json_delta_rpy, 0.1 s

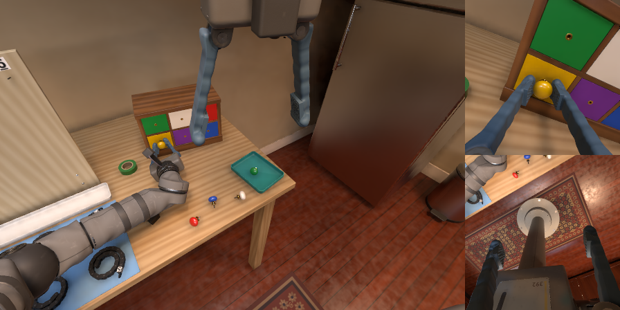R 327 -94 1255, 0 0 -100, 5 -100 0, 124. L 764 99 871, 98 15 -14, 18 -95 26, 24. Camera 100 -18 1430, 70 -16 -70, -22 -98 0

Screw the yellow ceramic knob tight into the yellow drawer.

{"left": {"position": {"x": 0.4, "y": 0.0, "z": 0.1}, "rotation": {"roll": 11.4, "pitch": 1.9, "yaw": -1.1}, "grip": 0.13}}
